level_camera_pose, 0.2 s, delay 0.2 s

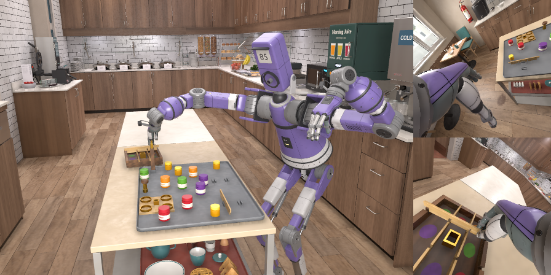R -313 562 1873, -5 100 4, -22 -5 98, 0, tips 15 40 125, 24 55 126, 7 56 125, -10 43 56. L 400 332 1229, 0 100 0, 75 0 66, 96, tips 15 12 123, 21 -106 124, 4 -106 125, -13 -107 122. Base. Camera 632, 0 27 96, 100 2 0
R422641718495600504478495598000t500500500i500500500m500500500r500500500 L600583557500600500575500566096t500500500i500500500m500500500r500500500 B500500500

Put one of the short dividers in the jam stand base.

R422643718495600504479495598000t503515495i498492497m499493497
